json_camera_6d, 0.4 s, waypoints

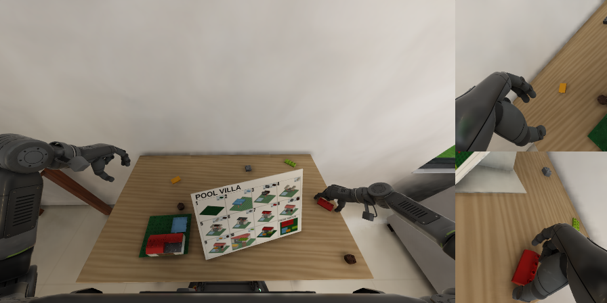R 472 250 728, 0 68 73, -77 -47 43, 55, tips 15 -1 125, 15 94 125, 6 44 74, -10 40 66, -22 39 59. L -370 63 511, 0 68 74, -26 71 -65, 50, tips 15 -14 125, 24 -79 125, 6 -79 125, -10 -40 66, -22 -39 59. Base. Head 0 47. Camera 730, 0 -68 -73
{"right": {"position": [0.472, 0.250, 0.728], "rotation": [-0.638, 0.562, -0.526, -0.770, -0.469, 0.433], "gripper": 0.055, "thumb": [0.015, -0.001, 0.125], "index": [0.015, 0.094, 0.125], "middle": [0.006, 0.044, 0.074], "ring": [-0.010, 0.040, 0.066], "little": [-0.022, 0.039, 0.059]}, "left": {"position": [-0.370, 0.063, 0.511], "rotation": [0.966, 0.187, -0.178, -0.258, 0.712, -0.653], "gripper": 0.050, "thumb": [0.015, -0.014, 0.125], "index": [0.024, -0.079, 0.125], "middle": [0.006, -0.079, 0.125], "ring": [-0.010, -0.040, 0.066], "little": [-0.022, -0.039, 0.059]}, "base": [0.000, 0.000, 0.000], "head": [0.000, 0.820]}

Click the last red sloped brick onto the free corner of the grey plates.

{"right": {"position": [0.472, 0.255, 0.732], "rotation": [-0.639, 0.563, -0.524, -0.769, -0.469, 0.434], "gripper": 0.055, "thumb": [0.015, -0.001, 0.125], "index": [0.015, 0.095, 0.126], "middle": [0.006, 0.043, 0.074], "ring": [-0.010, 0.041, 0.066], "little": [-0.021, 0.039, 0.059]}, "left": {"position": [-0.370, 0.064, 0.511], "rotation": [0.968, 0.185, -0.171, -0.251, 0.712, -0.656], "gripper": 0.050, "thumb": [0.015, -0.014, 0.125], "index": [0.024, -0.079, 0.125], "middle": [0.006, -0.079, 0.125], "ring": [-0.010, -0.041, 0.066], "little": [-0.021, -0.040, 0.059]}, "base": [0.000, 0.000, 0.000], "head": [0.001, 0.820]}
